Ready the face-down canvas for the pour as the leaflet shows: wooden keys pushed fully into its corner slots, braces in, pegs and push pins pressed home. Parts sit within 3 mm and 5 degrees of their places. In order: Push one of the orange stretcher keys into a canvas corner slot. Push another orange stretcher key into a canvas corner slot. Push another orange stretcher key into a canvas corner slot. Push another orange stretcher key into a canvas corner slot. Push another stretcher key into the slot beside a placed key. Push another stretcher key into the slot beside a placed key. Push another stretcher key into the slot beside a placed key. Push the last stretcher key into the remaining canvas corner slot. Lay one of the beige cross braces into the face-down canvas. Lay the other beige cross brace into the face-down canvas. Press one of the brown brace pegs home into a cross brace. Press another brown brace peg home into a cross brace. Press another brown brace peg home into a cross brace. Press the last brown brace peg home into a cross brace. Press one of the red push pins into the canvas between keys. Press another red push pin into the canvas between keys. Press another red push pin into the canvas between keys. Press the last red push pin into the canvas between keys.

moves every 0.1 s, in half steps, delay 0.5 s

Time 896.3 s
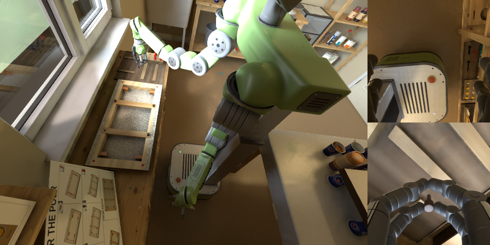C555 R454691500500600500568500427000t519493646i518506646m482513647r482486646e516643458 L541765289500600500401500515126t518574647i518426647m482426647r482574647e571669351

R481496393
R481496393
R479494393
R479496393
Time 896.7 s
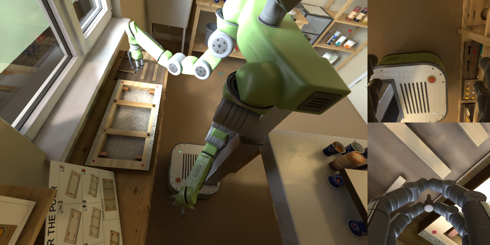C555 R450690481500600500568500427000t519493646i518506646m482513647r482486646e517646448 L541765289500600500401500515126t518574647i518426647m482426647r482574647e571669351

R481496393
R481496395
R481498395
R481498393
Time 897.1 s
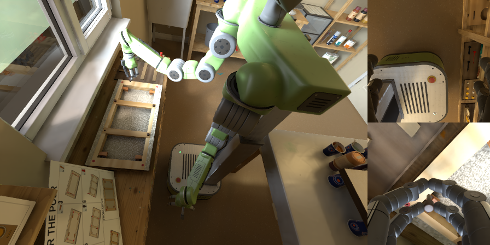C555 R445689455500600500568500427000t519493646i518506646m482513647r482486646e517648438 L541765289500600500401500515126t518574647i518426647m482426647r482574647e571669351

R481498395
R481498395
R481498395
R479498395
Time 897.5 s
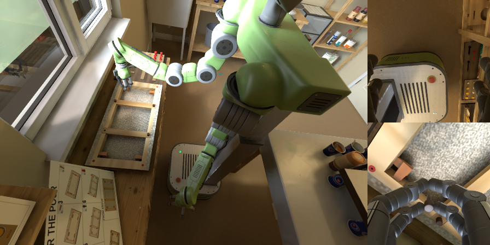C555 R440689431500600500568500427000t519493646i518506646m482513647r482486646e514648428 L541765289500600500401500515126t518574647i518426647m482426647r482574647e571669351

R479498393
R481500395498498502500
R481500397
R483500400
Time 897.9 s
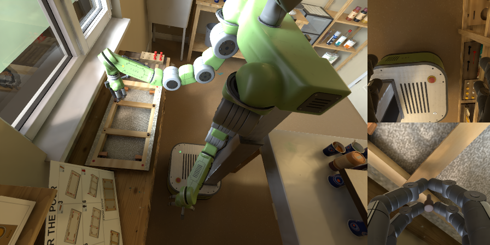C555 R436689408500600500568500427000t519493646i518506646m482513647r482486646e510647419 L541765289500600500401500515126t518574647i518426647m482426647r482574647e571669351

R483504408
R488514436
R495520466
R500516488
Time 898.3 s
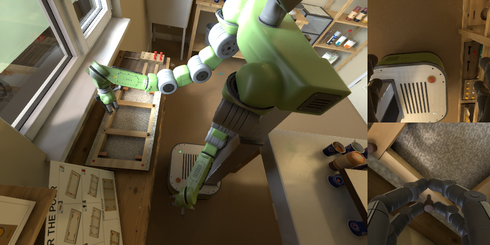C555 R431689384500600500569500427000t519493646i518506646m482513647r482486646e504643408 L541765289500600500401500515126t518574647i518426647m482426647r482574647e571669351

R500504500
hold
hold
R502498502500500500500
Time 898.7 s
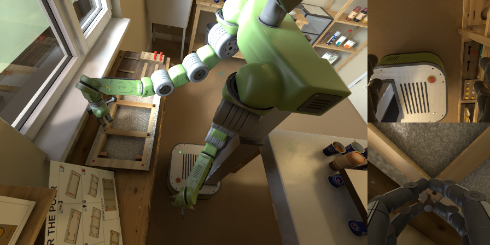C555 R429693371500600500569500427000t519493646i518506646m482513647r482486646e500638400 L541765289500600500401500515126t518574647i518426647m482426647r482574647e571669351

hold
R502500500
R506502498
R508502498
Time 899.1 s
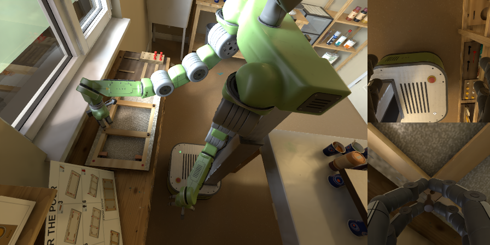C555 R428693372500600500569500427000t519493646i518506646m482513647r482486646e500638400 L541765289500600500401500515126t518574647i518426647m482426647r482574647e571669351

R508500498502500500500
R508502498
R506506498
R502508500
R502508502
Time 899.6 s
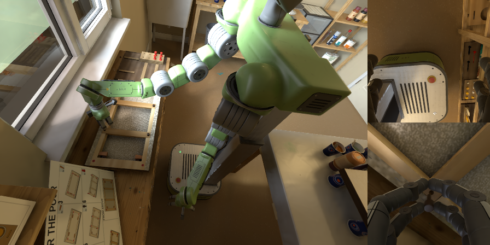C555 R429693371500600500569500427000t519493646i518506646m482513647r482486646e501639400 L541765289500600500401500515126t518574647i518426647m482426647r482574647e571669351

R502508502
R502508502
R502506502
hold
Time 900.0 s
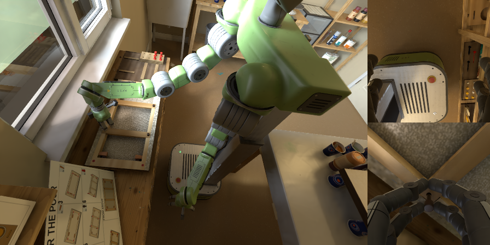C555 R430695370500600501569500427000t519493646i518506646m482513647r482486646e501639399 L541765289500600500401500515126t518574647i518426647m482426647r482574647e571669351

hold
hold
Rt500498500i500501500m500497499r500503499
Rt500493501i500507501m500502500r500499500
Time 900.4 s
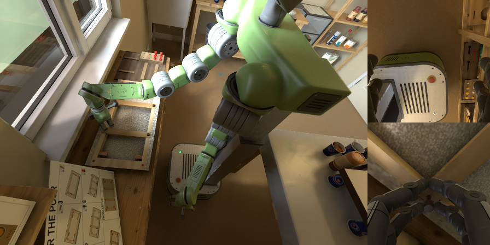C555 R430697370500600501569500427000t519493646i518506646m482513647r482486646e501640399 L541765289500600500401500515126t518574647i518426647m482426647r482574647e571669351

Rt500489501i500511501m500505500r500496500
Ri500510501m500505500r500495500
hold
Ri500503500r500498500
hold
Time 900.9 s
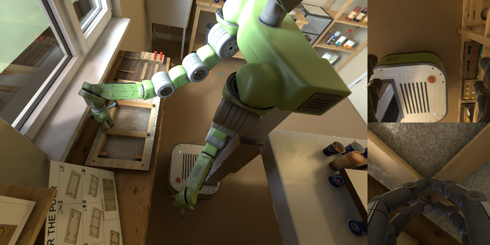C555 R430697371500600500569500427005t519489646i518510646m482515647r482486647e501640399 L541765289500600500401500515126t518574647i518426647m482426647r482574647e571669351

R502496500
R502490500
R502484502
R502482502
R502482502
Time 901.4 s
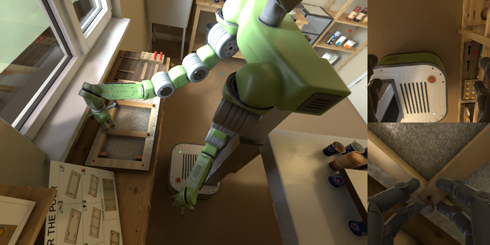C555 R430697371500600501569500427020t519482647i518518647m482519647r482481647e501640399 L541765289500600500401500515126t518574647i518426647m482426647r482574647e571669351

R502488502
hold
R502498502
Rt500503500i500497500m500497500r500503500
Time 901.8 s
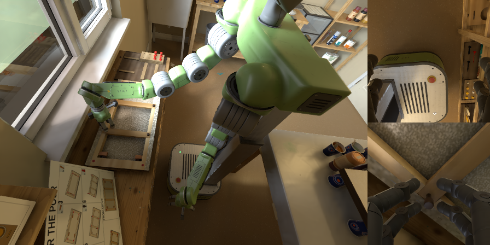C555 R430694370500600500569500427021t519482647i518518647m482519647r482481647e501639399 L541765289500600500401500515126t518574647i518426647m482426647r482574647e571669351

Rt500505500i500495500m500495500r500505500
Rt500505500m500495500
Rt500505500i500495500m500495500r500505500
Rt500505500i500495500m500495500r500505500
Rt500505500i500495500m500495500r500505500
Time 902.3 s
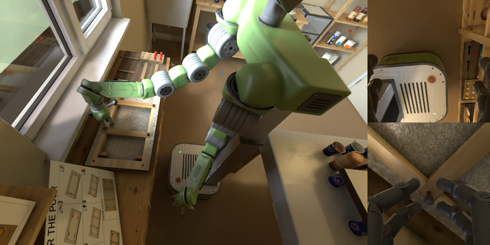C555 R430693370500600500569500427020t519482647i518518647m482518647r482482647e501639399 L541765289500600500401500515126t518574647i518426647m482426647r482574647e571669351

Rt500505500i500495500m500494500r500505500
Rt500505500i500495500m500494500r500505500
R502500502i500495500m500495500r500505500
R502506502t500506497i500491496m500492496r500508496
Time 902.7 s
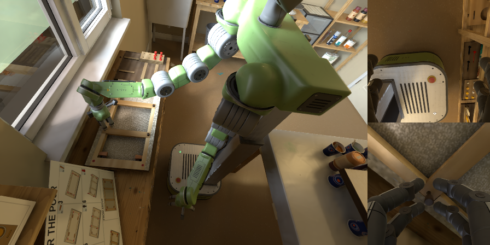C555 R430693370500600501569500427007t519489647i518512647m482512647r482488647e501639399 L541765289500600500401500515126t518574647i518426647m482426647r482574647e571669351

R502514502t500508497i500488495m500489495r500511495
R502516500t500505498i500493497m500494497r500506497
R504518502r500506498
R502516502t500504498i500494497
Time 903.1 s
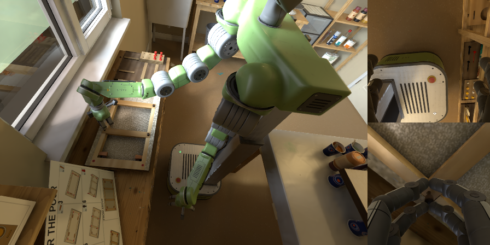C555 R430693371500600501569500427000t519494647i518508647m482507647r482493647e501639399 L541765289500600500401500515126t518574647i518426647m482426647r482574647e571669351

R502514502m500495498r500505498
R504516502500500498500t500503498i500494497
R504520502m500496498
R502522502i500495498
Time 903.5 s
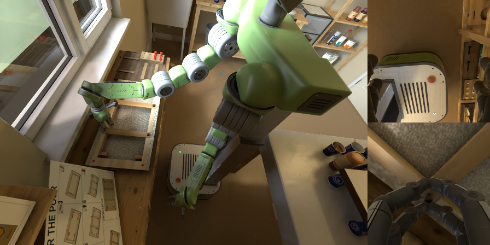C555 R430696370500600500569500427000t519495647i518507647m482505646r482494646e501639399 L541765289500600500401500515126t518574647i518426647m482426647r482574647e571669351

R502520502m500496499r500504499
hold
Rm500496499r500503499
hold
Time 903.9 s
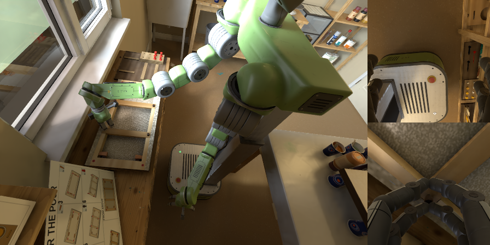C555 R430697370500600500569500427000t519494646i518506647m482506646r482494646e501639399 L541765289500600500401500515126t518574647i518426647m482426647r482574647e571669351

hold
R508492512t500501498i500497498m500499499r500501499
R513474528t500494500i500505500m500506501r500494501
R520462553500502500500t500486500i500513500m500514501r500486501
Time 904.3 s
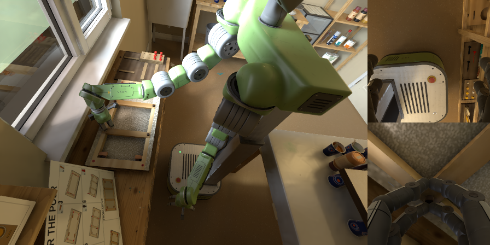C555 R429698370500600500569500427000t519494646i518507647m482506646r482494646e501640399 L541765289500600500401500515126t518574647i518426647m482426647r482574647e571669351

R530466579500504500500t500485501i500515501m500515501r500485501
R535470595500504500500t500490500
R535474601500504498500m500505500r500495500
R537476603502504498500i500502500m500501500r500499500
R535478603502506498500t500501500
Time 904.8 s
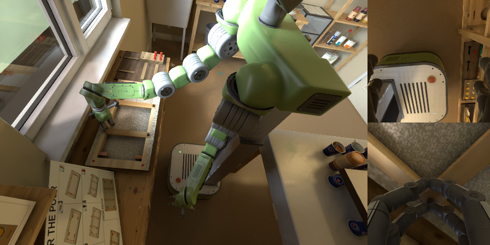C555 R432694376500600500568500427007t519488646i518511646m482511646r482489646e503643403 L540765289500600500401500515126t518574647i518426647m482426647r482574647e571669351

R535480603i500499499e535486545 Le500502500
R535480603502504498500e539474543 Le500504500
R537482603502504498500i500499500m500499500r500501500e539470541 Le500504500
R537484603502504498500e537472537 Le500502502
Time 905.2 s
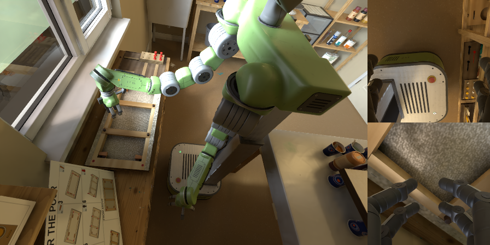C555 R438689395500600499566500425028t519478646i518522647m482522647r482478647e511648413 L541765289500600500401500515126t518574647i518426647m482426647r482574647e571669351

R537486603500506498500e533474535 Le500502500
R535488601e527482533
R535488601502504500500e525488531 Le500498498
R535490601502504500500
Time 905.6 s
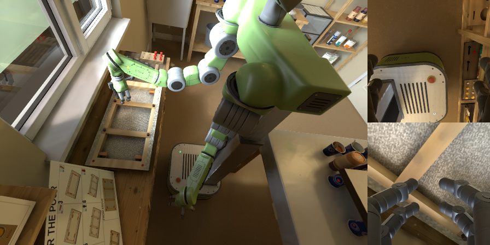C555 R446685417500600500564500423026t519479646i518521646m482522647r482478647e520645423 L541765289500600500401500515126t518574647i518426647m482426647r482574647e572669351

R537494601502504498500
R537492603502506500500
R537496601502506500500
R535498599
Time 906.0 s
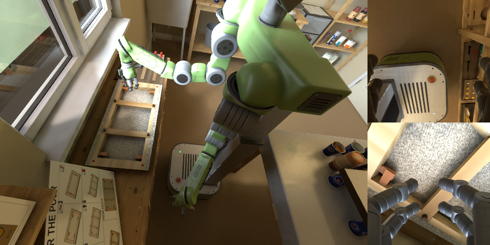C555 R454681442500600499561500421026t519479646i518521647m482521647r482479647e527641431 L541765289500600500401500515126t518574647i518426647m482426647r482574647e572669351

R535498599502504500500
R537500601502506500500
R537502599
R535502599502504500500
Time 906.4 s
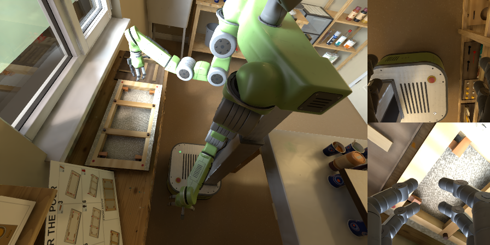C555 R462681465500600500558500418025t519479646i518521647m482521647r482479647e531640438 L541765289500600500401500515126t518574647i518426647m482426647r482574647e572669351

R535504599500504500500
R537506599502504500500
R535508599502506500500
R535510599
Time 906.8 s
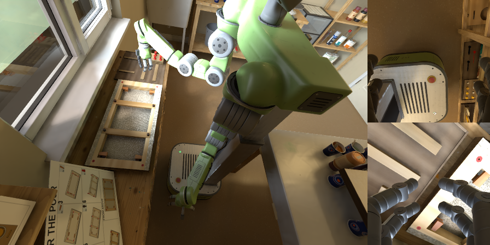C555 R470681487500600500555500417025t519479646i518521647m482521647r482479647e531638446 L541765289500600500401500515126t518574647i518426647m482426647r482574647e572669351

R535512599502504500500
R537512599502504500500
R537514599502504502500
R535514597504506502500
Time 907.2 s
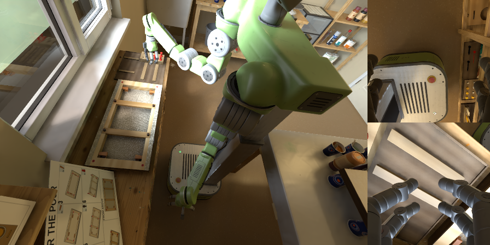C555 R476682507500600499553499415025t519479646i518521647m482521647r482479647e530637457 L541765289500600500401500515126t518574647i518426647m482426647r482574647e572669351

R533516593
R531514583502504502500
R522510559
R511504532
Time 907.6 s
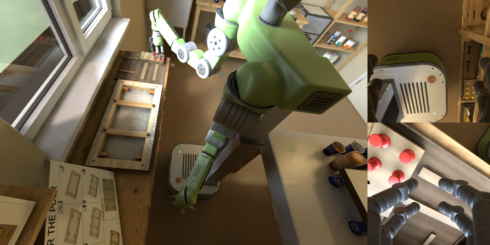C555 R485686532501600498550498413025t519479646i518521647m482521647r482479647e529633471 L541765289500600500401500515126t518574647i518426647m482426647r482574647e572669351

R504500510504500500500
hold
hold
hold
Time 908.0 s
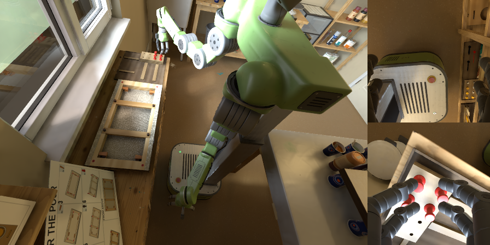C555 R491690550500600498547498412025t519479646i518521647m482521647r482479647e529628484 L541765289500600500401500515126t518574647i518426647m482426647r482574647e571669351

hold
hold
R502504496
R504514496
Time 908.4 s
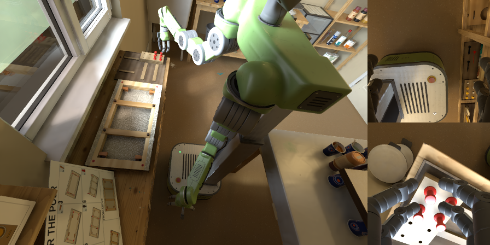C555 R491690551500600500547500412025t519479646i518521647m482521647r482479647e529628484 L541765289500600500401500515126t518574647i518426647m482426647r482574647e571669351

R504528496
R502536498
R502530498
R502518498
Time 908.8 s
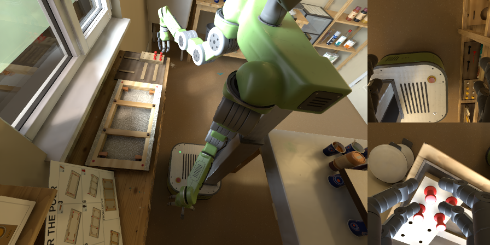C555 R491690551500600500547500412025t519479646i518521647m482521647r482479647e529628484 L541765289500600500401500515126t518574647i518426647m482426647r482574647e572669351

hold
hold
hold
hold
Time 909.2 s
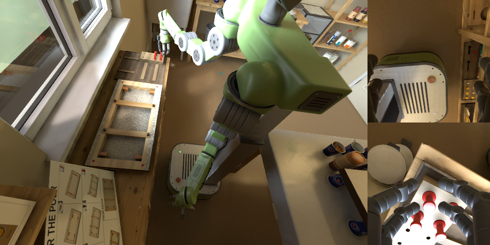C555 R492697551500600500547499412025t519479646i518521647m482521647r482479647e529631484 L541765289500600500401500515126t518574647i518426647m482426647r482574647e571669351

Rt500504500i500494500m500495500r500505500
hold
Rt500504500i500494500m500495500r500505500
Rt500504500i500494500m500495500r500505500
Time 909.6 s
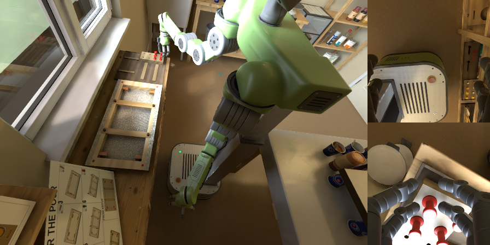C555 R492699551500600500547500412025t519479646i518521647m482521647r482479647e530631484 L541765289500600500401500515126t518574647i518426647m482426647r482574647e571669351

Rt500504500i500494500m500495500r500505500
Rt500504501i500494500m500495500r500505500
Rt500504501i500494500m500499500r500501500
Rt500505500i500494499
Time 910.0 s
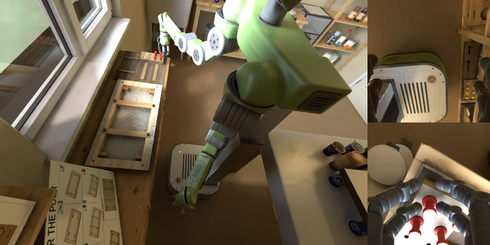C555 R492699551500600500547500412016t519483646i518515647m482516647r482484647e530631484 L541765289500600500401500515126t518574647i518426647m482426647r482574647e571669351

R500498498500502500500t500506499
Rt500506499
R502498498t500502499i500496498m500494498r500505498
Rt500502499i500495498m500493498r500507498
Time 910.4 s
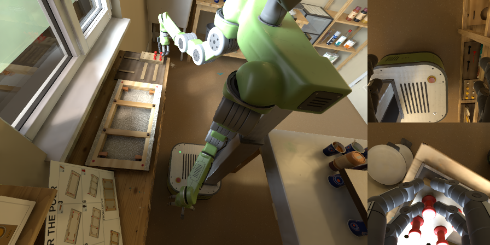C555 R492698551500600500547500412003t519489647i518508647m482513647r482486647e530631484 L541765289500600500401500515126t518574647i518426647m482426647r482574647e571669351

Rr500507498
Ri500495498m500494498
hold
R502492498
R502484498
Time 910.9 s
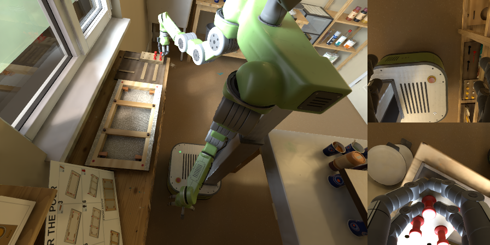C555 R492699551500600500546500411000t519492647i518505646m482513647r482487647e530631484 L541765289500600500401500515126t518574647i518426647m482426647r482574647e571669351

R502466498
R502442498
R494432488
R481440471
R466460447500502500500
R452482425
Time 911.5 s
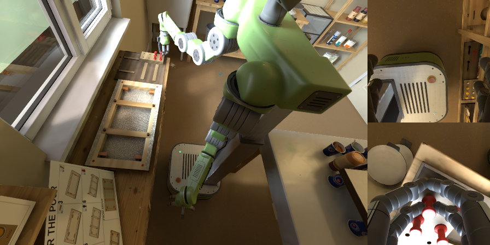C555 R492696551500600500546500411000t519492647i518505646m482513647r482487647e530630484 L541765289500600500401500515126t518574647i518426647m482426647r482574647e571669351

R443498412498504500500
R441504406
R441504406498504498500
R441504408
